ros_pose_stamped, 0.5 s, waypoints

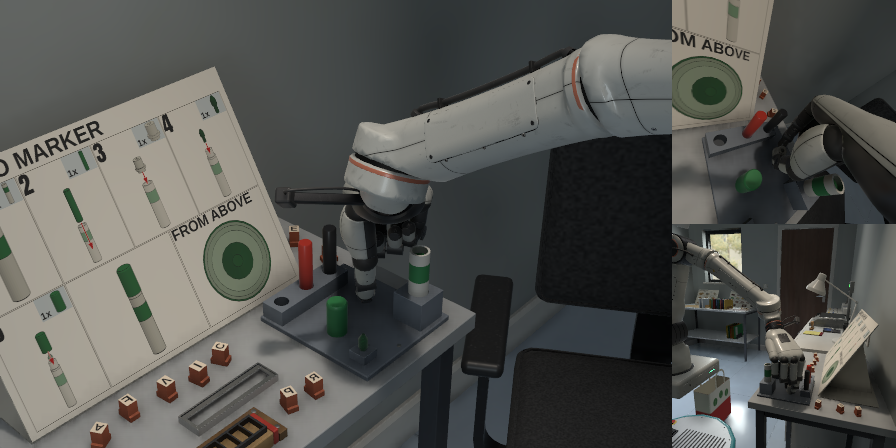R 647 -100 37, 4 -3 -100, 66 -75 5, 3, tips 22 48 177, 22 83 178, 9 61 102, -14 57 90, -30 55 81. Camera -64 743 812, 57 -63 -53, -74 -67 -1
pose: {position: {x: 0.6473, y: -0.0995, z: 0.0369}, orientation: {x: 0.935, y: 0.353, z: 0.012, w: 0.023}}
gripper: {position: 0.0033}
thumb: {thumb_x: 0.0216, thumb_y: 0.0475, thumb_z: 0.1765}
index: {index_x: 0.0224, index_y: 0.0830, index_z: 0.1778}
middle: {middle_x: 0.0086, middle_y: 0.0613, middle_z: 0.1019}
ring: {ring_x: -0.0139, ring_y: 0.0571, ring_z: 0.0903}
little: {little_x: -0.0301, little_y: 0.0553, little_z: 0.0812}

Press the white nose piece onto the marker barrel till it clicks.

pose: {position: {x: 0.6462, y: -0.1010, z: 0.0818}, orientation: {x: 0.883, y: 0.462, z: -0.086, w: -0.013}}
gripper: {position: 0.0000}
thumb: {thumb_x: 0.0226, thumb_y: 0.0605, thumb_z: 0.1725}
index: {index_x: 0.0244, index_y: 0.0710, index_z: 0.1738}
middle: {middle_x: 0.0087, middle_y: 0.0616, middle_z: 0.0936}
ring: {ring_x: -0.0137, ring_y: 0.0580, ring_z: 0.0825}
little: {little_x: -0.0297, little_y: 0.0573, little_z: 0.0747}
